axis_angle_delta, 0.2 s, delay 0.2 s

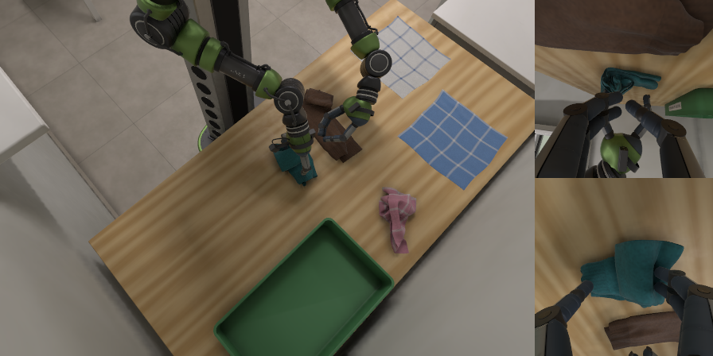R 324 -242 832, 3 -3 -100, -82 57 -4, 84, tips 0 -52 146, 12 50 147, -12 50 147. L 370 -145 866, -42 -70 -59, 86 -52 0, 4, tips 0 11 146, 12 -10 146, -12 -10 147. Base. Camera 441 -624 1750, -16 29 -94, 86 51 1

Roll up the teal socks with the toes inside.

right position: 0.3 -0.2 0.0; rotation: 0.80 0.60 -0.02 0.5; gripper: 8.5; thumb: 0.0 0.0 0.0; index: 0.0 0.0 0.0; middle: 0.0 0.1 0.0
left position: 0.0 0.0 0.0; gripper: 0.4; thumb: 0.0 0.1 0.0; index: 0.0 0.0 0.0; middle: 0.0 0.0 0.0
base: 0.0 0.0 0.0
